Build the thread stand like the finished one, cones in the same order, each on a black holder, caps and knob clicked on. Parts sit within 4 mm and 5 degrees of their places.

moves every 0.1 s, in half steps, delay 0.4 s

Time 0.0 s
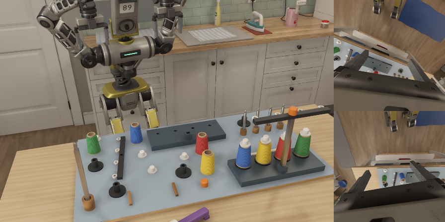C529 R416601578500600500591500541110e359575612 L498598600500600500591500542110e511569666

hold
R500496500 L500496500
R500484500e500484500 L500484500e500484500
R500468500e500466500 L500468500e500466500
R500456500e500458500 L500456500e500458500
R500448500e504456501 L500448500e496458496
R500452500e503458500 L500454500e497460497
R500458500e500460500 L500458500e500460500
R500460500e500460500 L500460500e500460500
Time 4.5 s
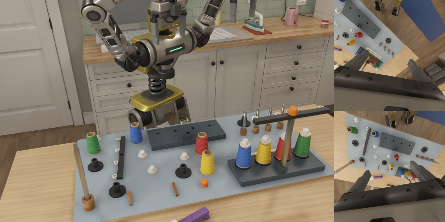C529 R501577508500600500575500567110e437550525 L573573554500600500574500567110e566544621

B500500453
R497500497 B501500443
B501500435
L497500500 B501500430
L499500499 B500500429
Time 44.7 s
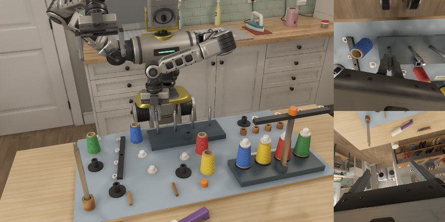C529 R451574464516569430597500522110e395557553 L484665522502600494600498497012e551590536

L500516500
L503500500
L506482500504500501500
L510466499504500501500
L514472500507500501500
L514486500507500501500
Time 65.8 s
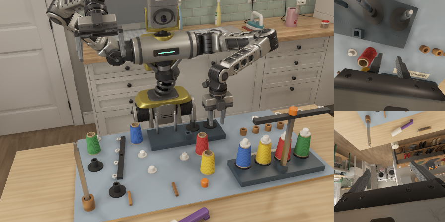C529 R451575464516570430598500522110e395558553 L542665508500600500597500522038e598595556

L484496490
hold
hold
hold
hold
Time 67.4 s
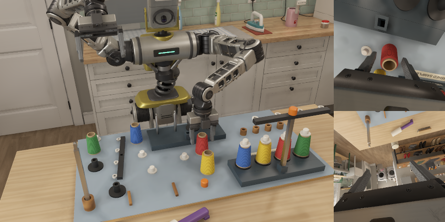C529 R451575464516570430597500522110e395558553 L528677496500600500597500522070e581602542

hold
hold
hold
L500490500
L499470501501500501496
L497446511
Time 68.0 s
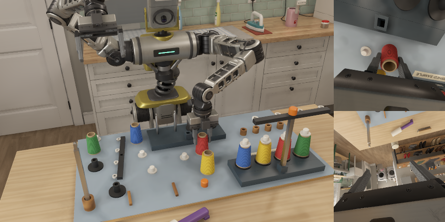C529 R451575464516570430597500522110e395558553 L528677496500600500597500522045e581602542

L496426527
L491418542e516448521
L489424557e517446525
L489430565
L489434571
L486436574
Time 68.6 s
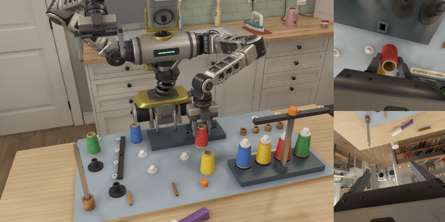C529 R451575464516570430597500522110e395558553 L528666499500600500597500522045e583596544

L486438574
L487448569
L490466558
L493488541e501482513
L496506521e499492504
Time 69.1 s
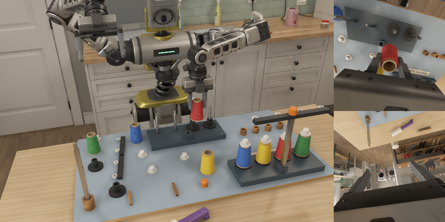C529 R451575464516570430597500522110e395558553 L524647517500600500597500522045e587584551

L497512508
hold
hold
L500500500
hold
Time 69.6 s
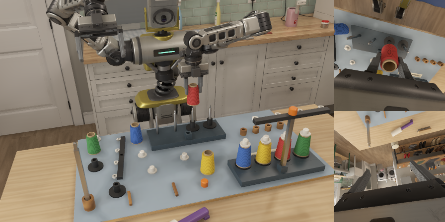C529 R451575464516570430597500522110e395557553 L522640530500600500597500522045e589578556

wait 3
L499518501499500499500
L499540501
L500558500499500499500
L500570500
L499572499
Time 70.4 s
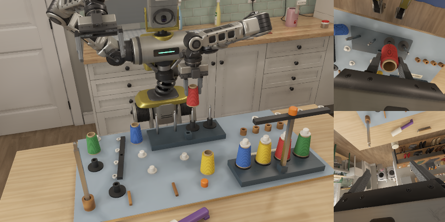C529 R451575464516570430597500522110e395557553 L522641531500600500597500522045e589579555

L500568500e497526486
L500558500
L500548500
L500538500
L500526500
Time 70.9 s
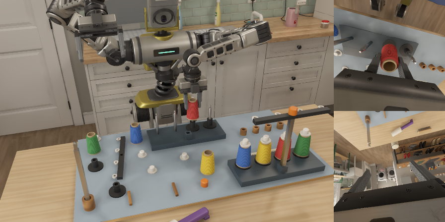C529 R451575464516570430597500522110e395557553 L521659531501600500597499523045e588586551

L500512500
L500504500
hold
hold
L500504500500500500511
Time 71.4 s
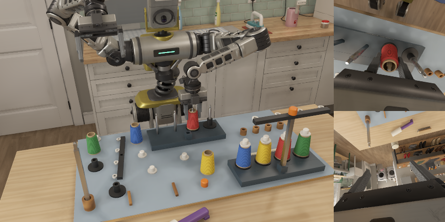C529 R451575464516570430597500522110e395558553 L522669531501600499597499522045e587591548

hold
hold
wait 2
L500498500
hold
hold
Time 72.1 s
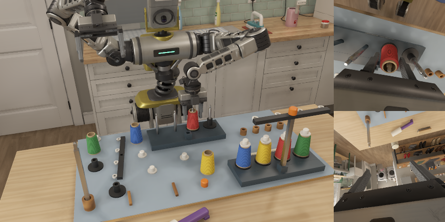C529 R451575464516570430597500522110e395558553 L522670531501600499597499522056e587592548

hold
R494518508503494500460 L500476500
R484540518506486500500 L500450500
R473562530507478501500 L504432499
R467580538508472503500 L516424493e517462528
R465588541510468504500 L544440479
R463590542511468506500 L572464468497500500500
R466590542511468506500 L593482461496500499500
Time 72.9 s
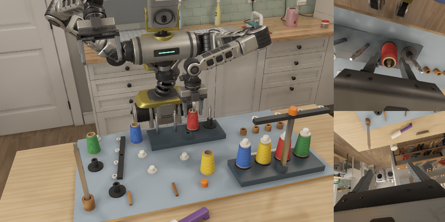C529 R449579466519571432596500527080e392561554 L522664531501600499597500523056e588589549

R465590544510468507500 L601488456496500499500
R463590542510468507500 L601490456496500499500
R462590541510468507500 L601492456494500497500e538512547
R460590542508470509500 L601492456494500497500e531508542
R460588542508470509500 L601490456496500499500
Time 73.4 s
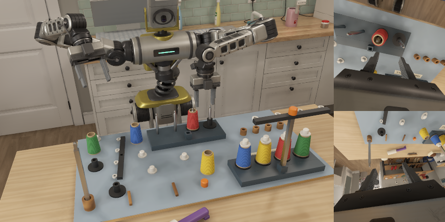C529 R440603477534577447584500554070e374581557 L536651524501600497597500522056e599586560

R462588544510468510500 L595490459496498499500
R462590544508468511500e500594520 L582492463496500499500
R460590542507468510500e504586527 L561494473
R457588542506470511500e507576533 L537498483497500497500
R460582540504472510500 L517498492
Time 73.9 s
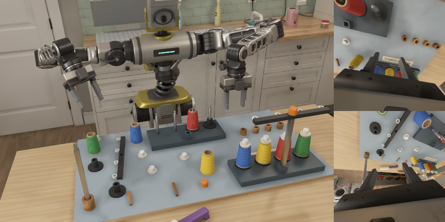C529 R429627488542584465564500577070e366609562 L564648512501600493597500522056e609590573

R467572535504474510500
R476550524504480507500
R486530514501488504500
R494514506
R499504501
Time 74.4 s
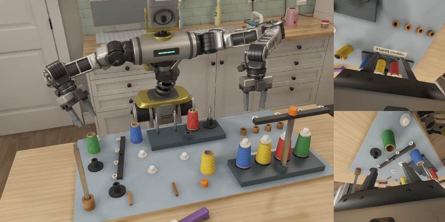C529 R418652500542589482539500592070e368633569 L579647506503600490597500522056e611592576

hold
hold
hold
R507522499
R516548496
R521562493
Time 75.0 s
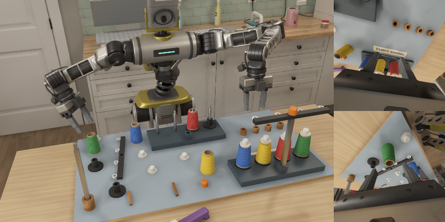C529 R414660504540591488529500596070e369638573 L579646506503599490597500523056e611592576

R523566494
R518552496
R511532497500500500500
R506514497
R501504499
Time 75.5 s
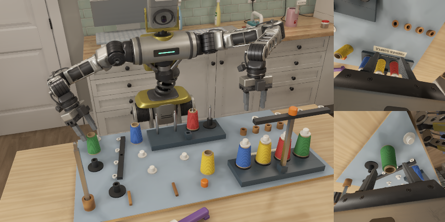C529 R418670503540591488529500596070e369640574 L579646506503599490597500523056e611592576

hold
hold
R500500500500500500471
hold
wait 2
R503496500
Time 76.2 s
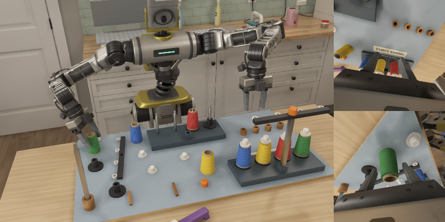C529 R420677502540591488529500596070e370641574 L579646506503599490597500523056e611592576

R506488500500498500500
R525480500500494500500e493476482
R557476500500490500500
R571476497500488500500
R566478499500490500500
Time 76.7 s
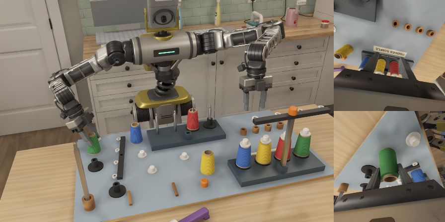C529 R420676502540591488529500596045e370641574 L579646506503599490597500523056e611592576

R559480500499490499500e507482456
R559480500500490497500e523526455
R569478499501488499500
R581474499500486500500 L500502500
R589470499499484499500
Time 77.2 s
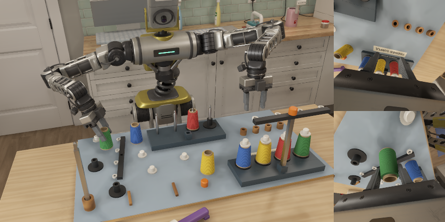C529 R435670502540591492520500598045e368630564 L579647506503599490597499523056e611592576

R596468500499484499500
R599468503500484500500
R599466506500482500500
R599466512499482499500e582502427
R599468517499484499500e572480434
